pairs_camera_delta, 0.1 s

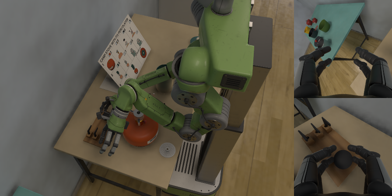R -240 98 1559, -65 64 41, -41 -75 52, 27, tips 18 -23 145, 18 19 144, -18 31 146, -18 -32 146. L -171 203 1131, -41 88 22, -21 -33 92, 61, tips 18 39 147, 18 -39 147, -18 -39 147, -18 39 147. Base. Camera 1382, -3 -56 -83

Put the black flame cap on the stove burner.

R: position x=+0 y=-5 z=-9 grip=-1 thumb thumb_x=+0 thumb_y=+0 thumb_z=+0 index index_x=+0 index_y=+0 index_z=+0 middle middle_x=+0 middle_y=-13 middle_z=-3 ring ring_x=+0 ring_y=+13 ring_z=-2 | L: grip=+1 thumb thumb_x=+0 thumb_y=+0 thumb_z=+0 index index_x=+0 index_y=+0 index_z=+0 middle middle_x=+0 middle_y=+0 middle_z=+0 ring ring_x=+0 ring_y=+0 ring_z=+0 | base forward=+0 left=+0 turn_left=+0.0
